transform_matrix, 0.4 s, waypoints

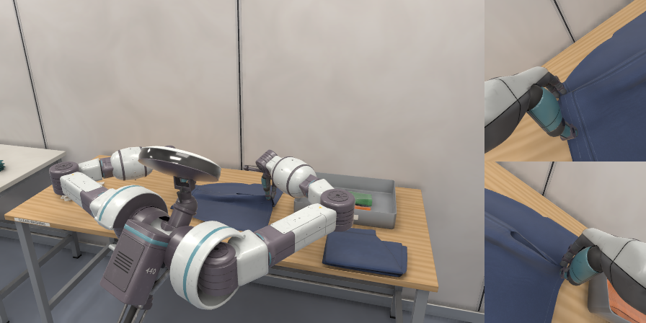R 824 162 867, -1 0 -100, 91 42 0, 0, tips 22 50 152, 30 70 155, 6 68 153. L 661 549 844, 2 1 -100, -91 -42 -2, 88, tips 21 -4 153, 30 -112 155, 6 -112 155. Base. Camera -570 -907 1799, 69 61 -40, 66 -75 -2
right matrix: -0.415 0.910 -0.006 0.824 0.910 0.415 0.002 0.162 0.004 -0.004 -1.000 0.867; gripper: 0.000; thumb: 0.022 0.050 0.152; index: 0.030 0.070 0.155; middle: 0.006 0.068 0.153
left matrix: 0.417 -0.909 0.023 0.661 -0.909 -0.417 0.006 0.549 0.004 -0.023 -1.000 0.844; gripper: 0.088; thumb: 0.021 -0.004 0.153; index: 0.030 -0.112 0.155; middle: 0.006 -0.112 0.155
base: 0.000 0.000 0.000

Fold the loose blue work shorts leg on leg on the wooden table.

right matrix: -0.415 0.910 -0.006 0.824 0.910 0.415 0.002 0.162 0.005 -0.004 -1.000 0.867; thumb: 0.023 0.062 0.148; index: 0.029 0.059 0.150; middle: 0.006 0.067 0.153
left matrix: 0.418 -0.909 0.001 0.670 -0.909 -0.418 -0.007 0.552 0.006 0.002 -1.000 0.851; gripper: 0.081; thumb: 0.021 -0.009 0.153; index: 0.030 -0.107 0.155; middle: 0.006 -0.109 0.155
